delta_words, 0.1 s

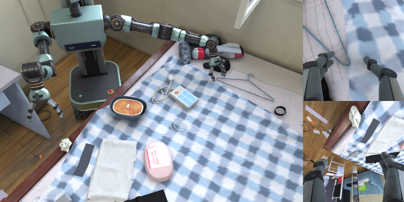R -519 1012 719, 9 87 -49, 98 0 18, 126, tips 0 -75 146, 12 74 147, -12 74 147. L 431 1269 1224, 23 87 -44, -83 -6 -56, 73, tips 0 34 149, 12 -54 148, -12 -58 147. Camera 1309, -1 78 63, 100 1 0

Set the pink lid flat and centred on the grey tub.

R right 0 L left 9 up 30 near 20 cw 1 open 53t500545495i500484499m500484500
